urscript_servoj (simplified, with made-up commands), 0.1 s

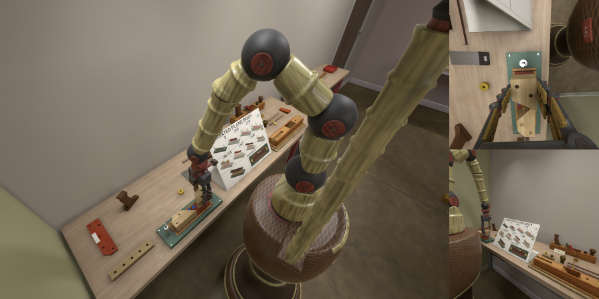R joints -14 -1 46 113 -1 21 -63, 404 94 103, 1 0 -100, -98 21 -1, 53. Torso joints 348. Base. Camera 50 516 914, 36 -63 -69, -86 -51 2
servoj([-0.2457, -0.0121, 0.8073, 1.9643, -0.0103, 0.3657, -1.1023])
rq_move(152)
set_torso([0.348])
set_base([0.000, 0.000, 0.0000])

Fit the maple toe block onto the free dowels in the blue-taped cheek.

servoj([-0.2453, 0.0169, 0.8260, 1.9490, -0.0003, 0.3381, -1.1126])
rq_move(170)
